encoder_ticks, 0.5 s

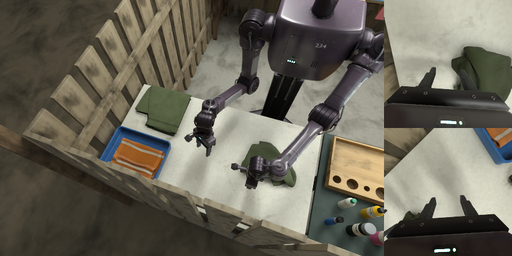R joints 8 -7 23 106 -28 -97 35, 502 -310 141, 26 0 -96, -50 -86 -14, 60. L joints 47 -16 -21 39 -58 -84 -7, 563 -56 97, 0 0 -100, -100 0 0, 60. Torso joints 829. Base. Camera 885 -120 1211, -39 -24 -89, -35 93 -9
2135,1970,2314,3253,1727,946,2447,60,2582,1871,1810,2486,1393,1089,1968,60,829,0,0,2048

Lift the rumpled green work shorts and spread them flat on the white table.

2139,1968,2322,3253,1722,938,2435,60,2589,1869,1809,2471,1390,1097,1969,60,828,0,0,2048
